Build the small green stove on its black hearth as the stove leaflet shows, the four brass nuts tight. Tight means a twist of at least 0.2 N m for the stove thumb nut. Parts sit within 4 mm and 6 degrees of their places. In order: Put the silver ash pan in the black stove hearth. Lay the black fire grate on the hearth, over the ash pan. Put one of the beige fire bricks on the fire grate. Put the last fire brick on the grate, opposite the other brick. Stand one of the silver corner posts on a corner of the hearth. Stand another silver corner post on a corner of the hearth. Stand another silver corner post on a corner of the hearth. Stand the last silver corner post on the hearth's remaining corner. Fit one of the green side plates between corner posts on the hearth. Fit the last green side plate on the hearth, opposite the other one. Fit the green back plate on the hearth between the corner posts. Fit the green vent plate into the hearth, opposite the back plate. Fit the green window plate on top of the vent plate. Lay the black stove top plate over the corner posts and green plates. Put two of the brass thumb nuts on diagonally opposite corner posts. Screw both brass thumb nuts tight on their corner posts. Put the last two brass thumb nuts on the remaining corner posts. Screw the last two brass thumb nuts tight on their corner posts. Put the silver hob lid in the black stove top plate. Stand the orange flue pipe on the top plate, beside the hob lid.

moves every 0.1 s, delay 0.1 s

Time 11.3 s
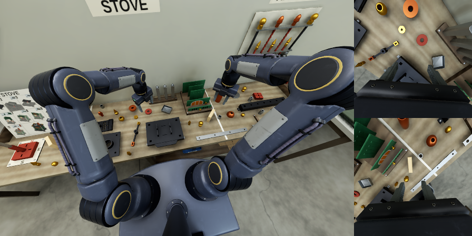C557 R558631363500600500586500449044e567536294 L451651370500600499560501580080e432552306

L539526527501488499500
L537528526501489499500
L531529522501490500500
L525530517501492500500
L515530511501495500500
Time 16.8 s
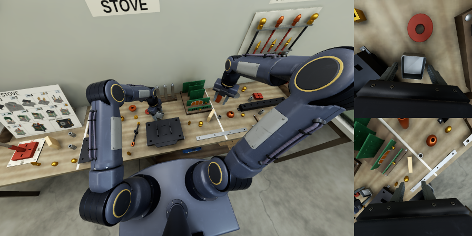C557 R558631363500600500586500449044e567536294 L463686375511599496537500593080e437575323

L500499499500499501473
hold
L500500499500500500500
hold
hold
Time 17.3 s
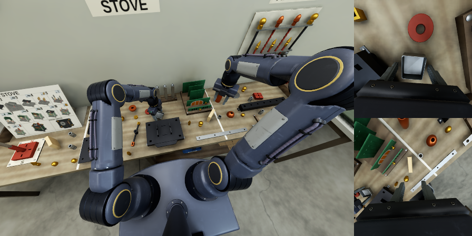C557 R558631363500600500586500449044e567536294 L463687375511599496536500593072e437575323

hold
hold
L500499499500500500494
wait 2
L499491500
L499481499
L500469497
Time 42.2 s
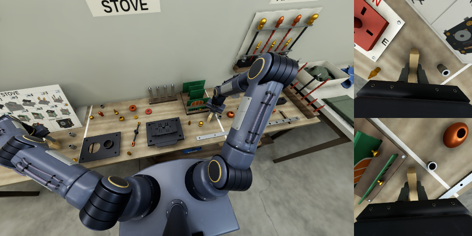C557 R560677370500600500584500446020e565555325 L301677319500600500566500575020e367599282

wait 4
R501492500 L501492499
R501482500 L501483499
R500469499 L500469499
R500458499 L501459499
R497453498500499501500 L501458499
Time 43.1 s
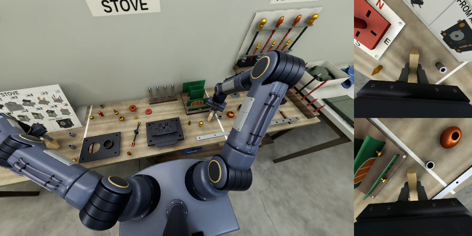C557 R560670370501600500584500446020e565551320 L301671319500600500566500575020e368596281

R493453496500497501500 L501464499
R485457493500495500500 L501475499
R477460490500492500500 L501484499
R467469486500489500500 L501492499
R457474481500486500500
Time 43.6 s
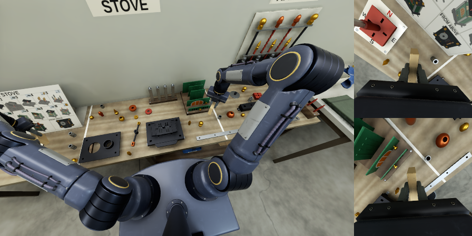C557 R553647368500600500588500452020e564540306 L301655319500600500566500575020e369590281

R450484478500483500500
R447492478500482500500
R447498478499482500500
R447500477499482500500e488501507
R446502477500482501500
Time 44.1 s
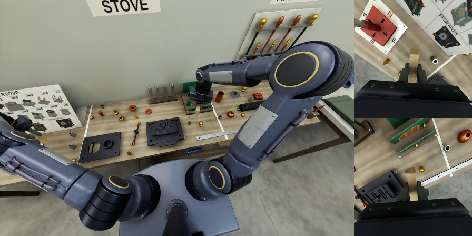C557 R526639357501600500598499482020e559536301 L301655319500600500566500575020e370589281

R447504477500482501500
R451507478500484501500
R459511482500486501500
R469518486500489500500
R480522491500493500500
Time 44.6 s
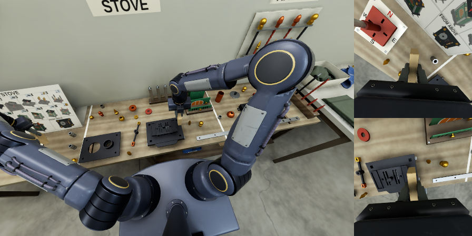C557 R498643346500600500599500513020e549537307 L301655319500600500566500575020e370589281

R491519496
R499512498
R502506499
hold
hold
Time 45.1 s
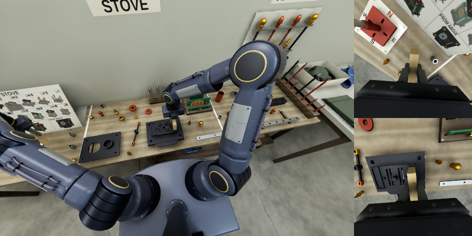C557 R493652343500600500598500519020e543540312 L301654319500600500566500575020e370589281

hold
hold
hold
R501499499
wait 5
R501500500
R500502500499500500500
R501504501
R501504500
R501504499
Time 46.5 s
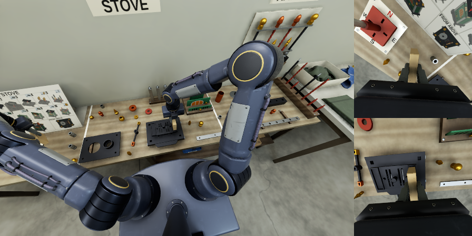C557 R493653344500600499598500519020e542541314 L301655319500600500566500575020e370589281

R501504499
R501504499
R501504499
R501503499
R501502499
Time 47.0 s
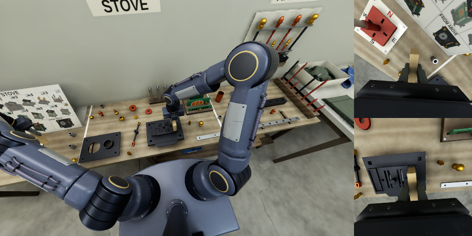C557 R493656344500600499598500520020e541542315 L301655319500600500566500575020e370589281

R501502499
hold
R501500500
hold
hold
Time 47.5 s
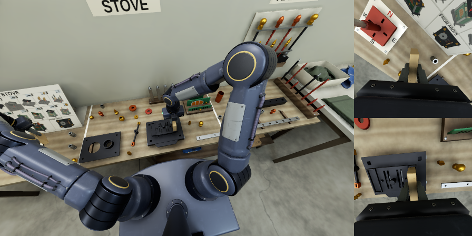C557 R493657344500600500598500520020e540542315 L301655319500600500566500575020e370589281

R501501499500500501518
hold
hold
hold
hold
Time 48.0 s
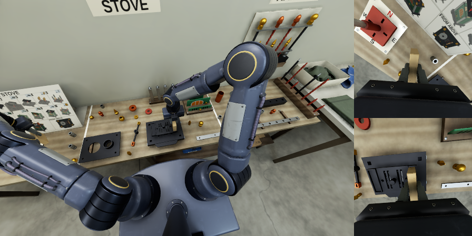C557 R492657344500600500598500519028e540542315 L301655319500600500566500575020e370589281

hold
hold
hold
R502490500 L510497500500501501500
R504481500 L520496502500502501500
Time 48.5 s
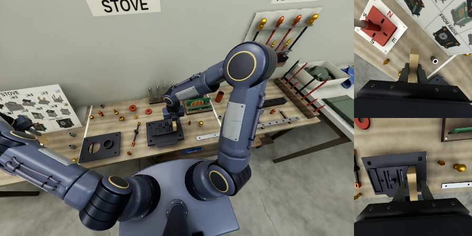C557 R493656344500600499598500519038e541542315 L302655319500600500566500575020e370589281

R513476499500500500500 L533493503500504500500
R522475500 L544494504500505500500
R535479501 L554493505500506500500
R548488501 L560493506500507499500
R559496501 L565493507500508499500
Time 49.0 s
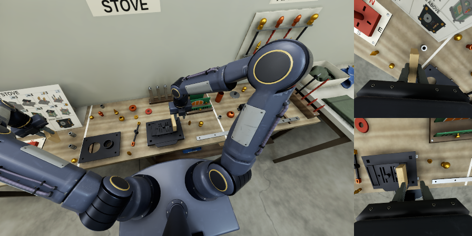C557 R504645344500600499598500519038e550538307 L323652322499600500573500569020e379566277

R563503501 L565493506500507499500
R565508501 L565493506500507499500
R564510501 L564493506500508500500
R564512501 L565493507500508500500e520480490
R563512501501500500500 L564493507500507499500
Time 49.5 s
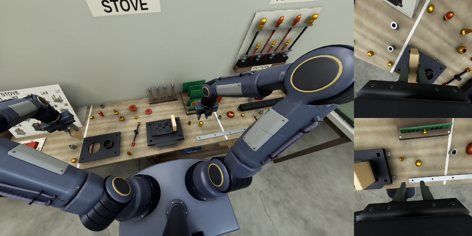C557 R538648345499600499598501519038e565536296 L357649326499600501582500558020e393548272

R564511501 L565493506499507499500
R562511501 L564493506499507500500
R556510502 L563493506500507500500
R547509501 L563493507500508499500
R534506500 L562493506500508499500
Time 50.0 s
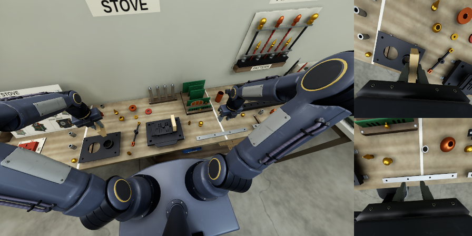C557 R573655346499600500598501519038e573538294 L396646330499600500590500545020e404540268

R522504500 L564493506500508500500
R511502500 L563493506500507500500
R504500500 L562494507500507499500
L563494507500507499500
L563494506500507500500
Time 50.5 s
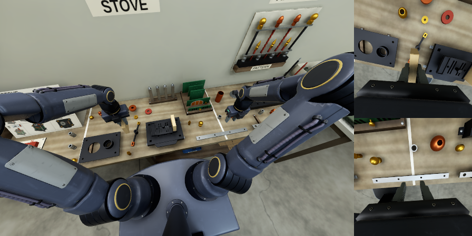C557 R579656346499600500598501519038e574539295 L427643334499600500594501533020e410538272

L561496506500507500500
L558500506501507499500
L548509505501506499500
L535518503500505500500e513510527
L518520501
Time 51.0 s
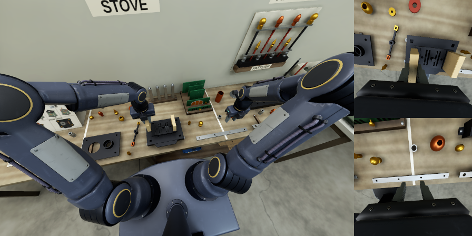C557 R579656346499600500598501519038e574539294 L458647337499600500598501520020e421540287

L506516500
L500509499
hold
hold
hold
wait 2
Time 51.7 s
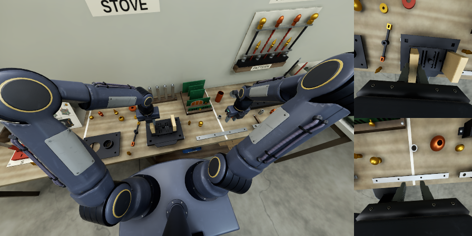C557 R579656346499600500598501519038e574539294 L460651337499600500598501520020e423542291

hold
hold
hold
R499499499 L499500499
L498500499
hold
R499499499
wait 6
L499501498500500499500
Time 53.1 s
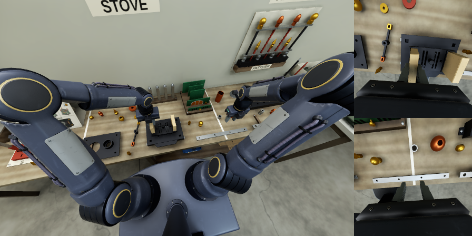C557 R578656346499600500598501519038e574539294 L460652337499600500598501520020e423542291

L498503497
L499504497
L499504498499500499500
L499504498
L499503499500500500500
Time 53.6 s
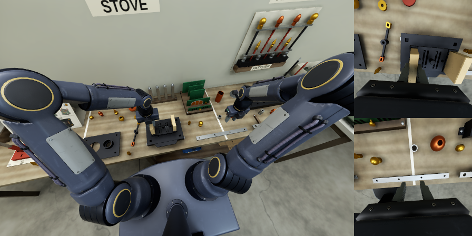C557 R578656346499600500598501519038e574539294 L459654336501600499598499520020e422543292

L500503499
L500503499
L499503499
L499502499
hold
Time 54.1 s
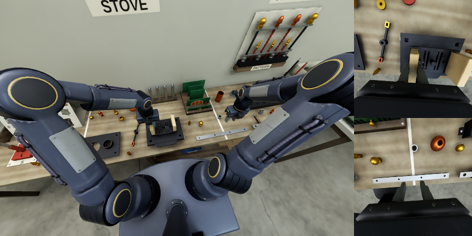C557 R578656346499600500598501519038e574539294 L459656336501600499598500520020e423544293

hold
R499499499 L500501499500500500518
hold
hold
R500499499
hold
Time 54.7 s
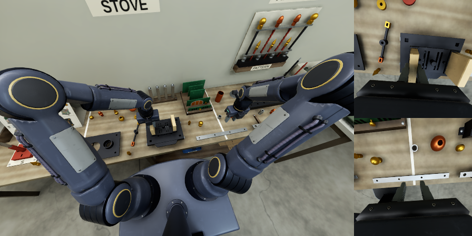C557 R578656346499600500598501519038e574539295 L459656337500600500598500520022e423544293

hold
L499499499
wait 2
R498499500500500500503 L500498499
R493498503501500500500 L499491499
R485497507 L497482498
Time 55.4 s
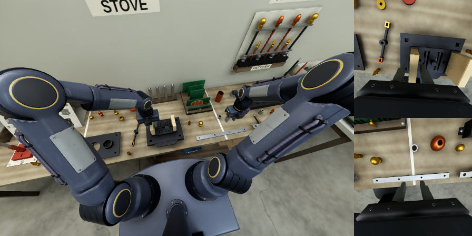C557 R578656346499600500598501519038e574538294 L459656337500600499598500520038e423544293

R472494514502500500500 L487474494
R459492522503500500500 L474472489
R451491526503500501500 L460479484
R449491527503500501500 L449490480
R448490529503500501500 L443500477500500500500
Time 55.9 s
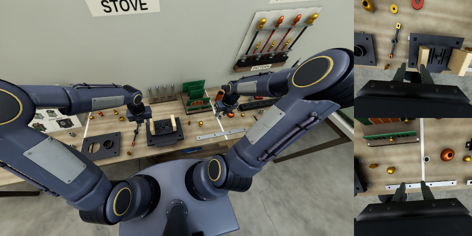C557 R562653356499600503598500519041e570539299 L449645333501600500598500519038e416538280

R449490528503500501500 L442506477
R448491528504500501500 L440509477
R448491528504500501500 L441511476
R447490529504500501500e479508523 L441512476
R449490528504500501500 L442511477
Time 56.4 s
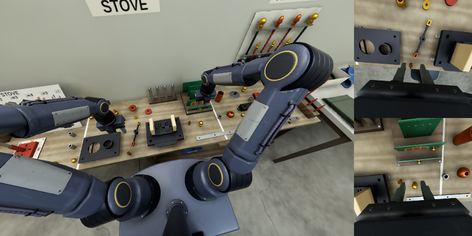C557 R530648374498599510598500519041e558542313 L414649319501600500598499520038e408536262

R449491528504500501500 L441511477
R448491529503499501500 L443511477
R449490529503499501500 L451510481
R449490528504500501500 L460508484
R450491528504500501500 L473505489
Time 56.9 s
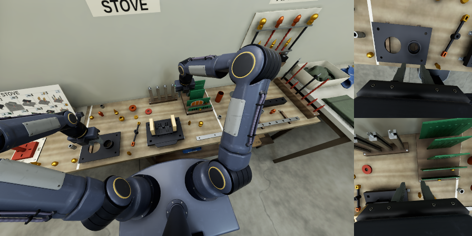C557 R505643388497599515598500520041e545548322 L387655309501600500598499520038e403538259

R450491528504500501500 L485502493
R449491529504500501500 L494500496
R450491529504500501500 L499500498
R454492526503500501500
R458495524503500501500 L501499500
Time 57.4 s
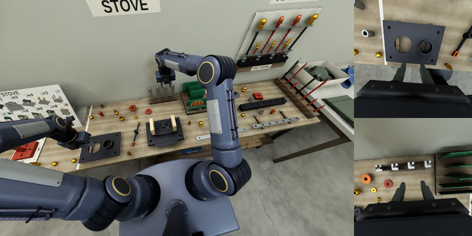C557 R477639404496598521598500520041e525560331 L378657305501600500598499520038e402539259

R469502518503500501500
R480509512
R492511506
R498511502
R501505500 L501499499501500500500
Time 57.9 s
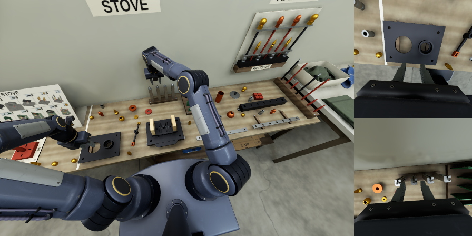C557 R462641413495597524598500520041e512574336 L378657305501600500598499519038e402539259

hold
hold
hold
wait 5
R503500499 L503499500
hold
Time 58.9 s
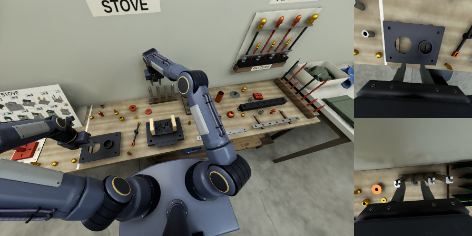C557 R462643413495597525598500520041e512575336 L378657305501600500598499519038e402539258

hold
hold
R502503502501500500500
R504509505
R503517504
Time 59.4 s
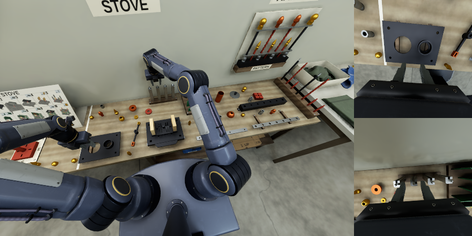C557 R462644414495597525598500520041e512575337 L379657306501600500598499519038e402539259

R502523501
R501526498
R501524499
R501518499
R501512499
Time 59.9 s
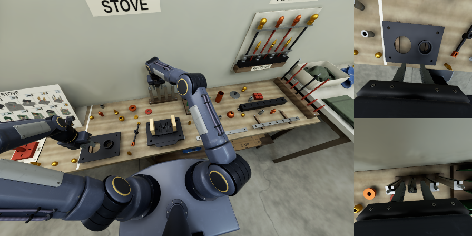C557 R463657415495597525598500520041e511580339 L379657306501600500598499519038e402539258

R501505499
hold
hold
R501499500500500500460
hold
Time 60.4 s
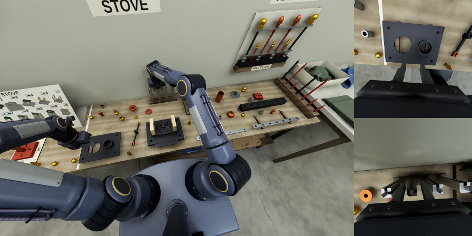C557 R463659415495597525598500520041e511581339 L379657306501600500598499519038e402539258

R501499499
hold
hold
hold
hold
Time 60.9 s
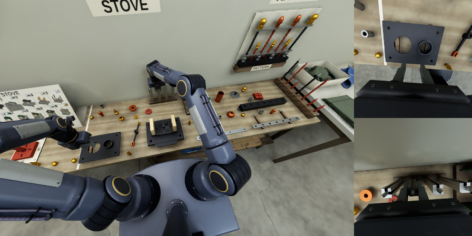C557 R463659415495597525598500520022e511581339 L379657306501600500598499519038e402539258

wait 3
R502491499
R501481499
R501466498
R501456495
R500451488
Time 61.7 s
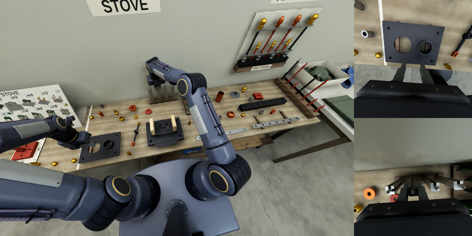C557 R463652414495597525598500520022e512578338 L379656305501600500598499519038e402539258

R499453481
R499457473
R498462466e512466480
R498465456e514464476
R498470448
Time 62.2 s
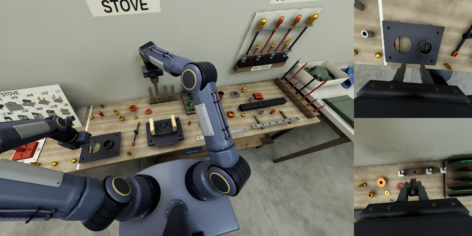C557 R462629403495597526598500520022e516561329 L379657305501600500598499519038e402539258

R497476444
R496480441
R497485441
R497487439
R496488439
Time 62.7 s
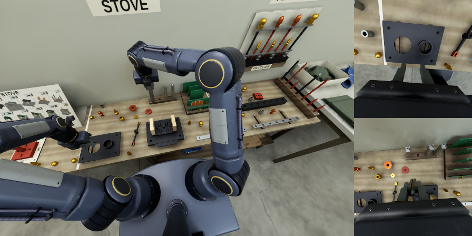C557 R460617373495597526598500520022e524542312 L379656306501600500598499519038e402539258

R496489440
R496494439
R497499441
R497508447
R498516454
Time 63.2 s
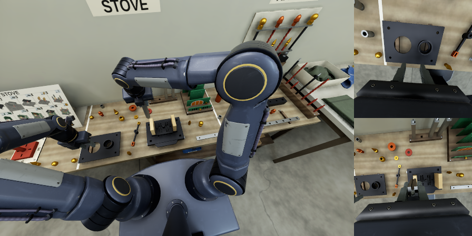C557 R457614341495597526598500520022e529533296 L379656306501600500598499519038e402539259

R498525464500500500500
R499532473
R500538484
R501540492
R501538496
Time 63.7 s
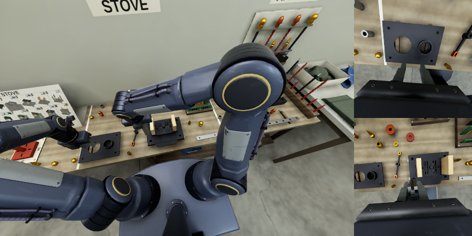C557 R455629324495596526598500520022e524533292 L379656306501600500598499519038e402539259

R502533498
R502523499e486507508
R501514499
R501505499
hold
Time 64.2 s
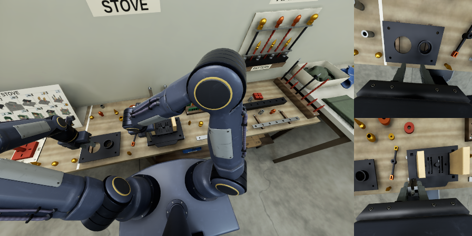C557 R455646323495597526598500520022e515537295 L379656306501600500598499519038e402539259

hold
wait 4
R501499500
R502502501
R502503501499500500500
R502504500
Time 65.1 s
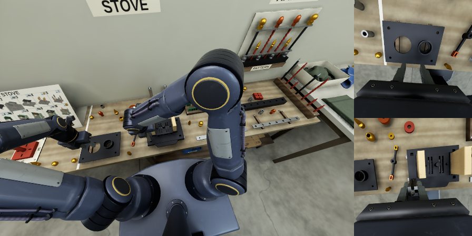C557 R456647323495597526598500520022e515537296 L379657306501600500598499519038e402539259

R501503500
R501503499
R501503499
R501504499
R501504499
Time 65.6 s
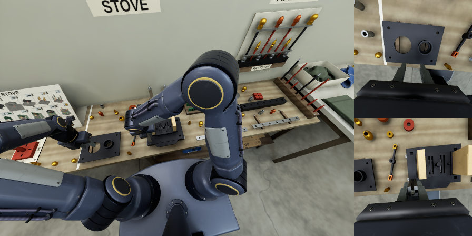C557 R456650323495597525598500520022e513538297 L379657306501600500598499519038e402539259

R501503499
R501503499
R501503499
R501503499
R501502499
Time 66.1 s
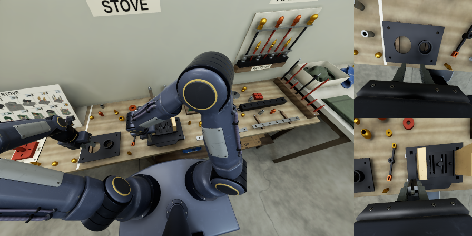C557 R456653323495597525598500520022e511539297 L379657306501600500598499519038e402539259

hold
R501500500
hold
hold
R501500499
